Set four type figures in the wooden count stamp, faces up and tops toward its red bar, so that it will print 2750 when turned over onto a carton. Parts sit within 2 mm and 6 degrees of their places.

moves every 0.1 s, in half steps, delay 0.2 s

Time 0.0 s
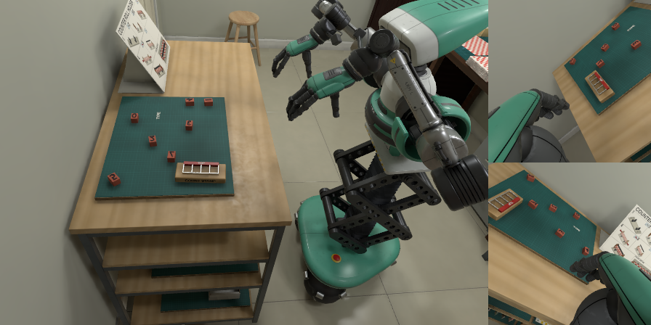C545 R553642501500600500400500496096t515488623i521606624m504606625r487607622l472604602e590615585 L554620420499600500600501503096t515512623i521394624m504394625r487393622l472396602e623617363

hold
B502502504
B506506513
B512512527
B518518541
B523525554
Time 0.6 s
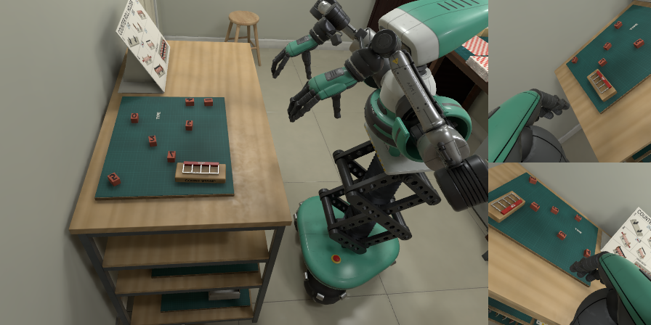C545 R551642496500600500400500493096t515488623i521606624m504606625r487607622l472604602e584615580 L555620416499600500600501506096t515512623i521394624m504394625r487393622l472396602e625617360

B527530564
B530534572
B532536578
B533537581
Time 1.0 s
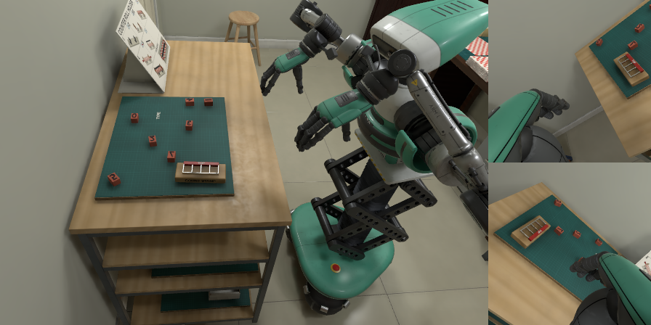C545 R541642465500600500403500476096t515488623i521606624m504606625r487607622l472604602e560615554 L558620386499600500597501523096t515512623i521394624m504394625r487393622l472396602e637617344

B534537581
B533537579
B531535574
B527531567
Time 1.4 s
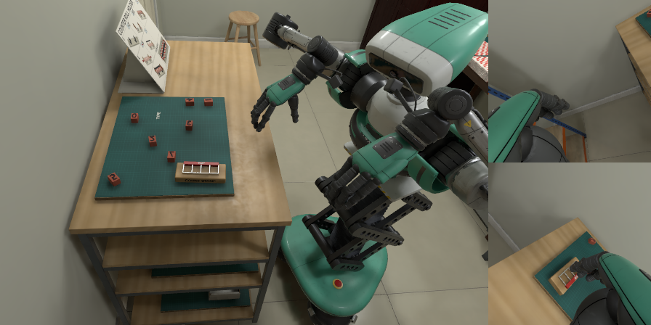C545 R536642423500600500411501455096t515488623i521606624m504606625r487607622l472604602e534615514 L570620350499600500590501544096t515512623i521394624m504394625r487393622l472396602e657618327

B524526557
L502496507 B519520545
B514514532
B508507518
